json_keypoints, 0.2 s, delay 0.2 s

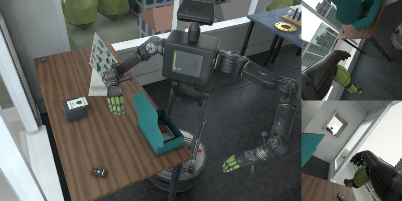R 497 -221 268, 56 39 -73, 60 41 68, 61, tips 15 9 124, 21 85 125, 4 84 125, -13 85 122, -27 87 109. L 500 381 115, 17 -3 -99, -21 98 -6, 96, tips 15 17 120, 21 -110 121, 4 -111 123, -12 -111 119, -28 -108 100. Base. Camera 1282 193 1134, -71 -24 -66, -35 94 3
{"right": {"points": [430.1, -268.6, 356.1, 472.7, -238.2, 240.8, 521.4, -204.6, 296.0], "thumb": [14.9, 8.5, 124.3], "index": [21.1, 84.6, 125.4], "middle": [4.4, 84.3, 125.2], "ring": [-12.8, 85.0, 121.8], "little": [-27.2, 87.4, 109.2]}, "left": {"points": [480.2, 384.7, 233.0, 488.3, 438.0, 111.1, 512.4, 324.8, 118.4], "thumb": [15.1, 16.5, 120.3], "index": [20.7, -109.9, 121.4], "middle": [3.6, -110.7, 123.0], "ring": [-12.4, -111.2, 119.1], "little": [-27.7, -108.4, 99.5]}, "base": [0.0, 0.0, 0.000]}

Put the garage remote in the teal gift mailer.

{"right": {"points": [427.9, -267.8, 357.3, 470.7, -237.5, 242.1, 519.3, -204.0, 297.2], "thumb": [14.8, 8.8, 124.3], "middle": [4.4, 84.4, 125.2], "ring": [-12.8, 84.8, 121.8]}, "left": {"points": [478.3, 385.5, 233.6, 486.6, 438.8, 111.8, 510.7, 325.6, 119.1], "thumb": [15.2, 16.4, 120.4], "middle": [3.6, -111.3, 123.4], "ring": [-12.2, -110.6, 119.0], "little": [-27.5, -108.8, 99.3]}, "base": [8.3, -4.7, 0.034]}
